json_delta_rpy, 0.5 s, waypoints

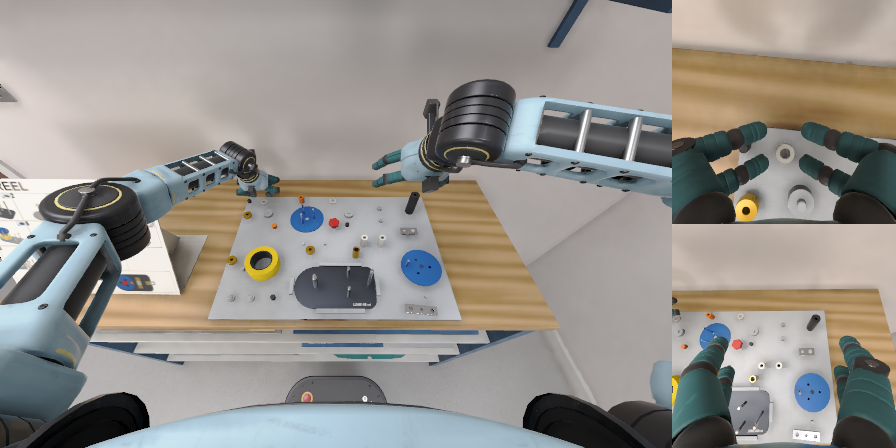R 501 -151 279, 60 0 -80, 0 -100 0, 112, tips 19 -66 131, 19 66 131, -19 66 131, -19 -66 131. L 700 256 42, 42 4 -91, 8 -100 0, 28, tips 19 22 109, 19 -22 109, -19 -22 109, -19 22 109. Base. Head 0 52. Camera 130 0 582, 62 0 -78, 0 -100 0

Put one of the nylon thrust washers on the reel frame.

{"right": {"position": {"x": -0.2, "y": 0.2, "z": 0.1}, "thumb": {"thumb_x": 0.0, "thumb_y": 0.1, "thumb_z": 0.1}, "index": {"index_x": 0.0, "index_y": -0.3, "index_z": 0.1}, "middle": {"middle_x": 0.0, "middle_y": -0.2, "middle_z": 0.1}, "ring": {"ring_x": 0.0, "ring_y": 0.1, "ring_z": 0.1}}, "left": {"position": {"x": -1.6, "y": -2.8, "z": -27.2}, "rotation": {"roll": 0.1, "pitch": -0.1, "yaw": 0.0}, "grip": 0.26, "thumb": {"thumb_x": 0.0, "thumb_y": -0.2, "thumb_z": -0.1}, "index": {"index_x": 0.0, "index_y": 0.0, "index_z": -0.4}, "middle": {"middle_x": 0.0, "middle_y": 0.0, "middle_z": -0.4}, "ring": {"ring_x": 0.0, "ring_y": 0.0, "ring_z": -0.4}}, "base": {"forward": 0.0, "left": 0.1, "turn_left": 0.0}}
